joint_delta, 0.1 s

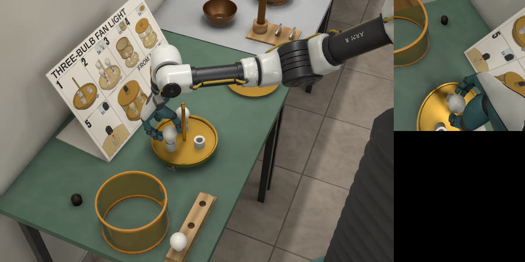R joints 24 35 64 32 -82 16, 434 -508 98, -38 27 -88, 77 -43 -47, 42, tips 14 18 124, 24 75 125, 7 75 126, -10 42 56, -22 42 51. Torso joints 439. Base. Camera 731 347 1115, -27 -61 -75, -91 41 -1

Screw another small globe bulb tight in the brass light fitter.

R536491460528490211501t501500500i500500500m500502500r500499502l501499500 B500500500
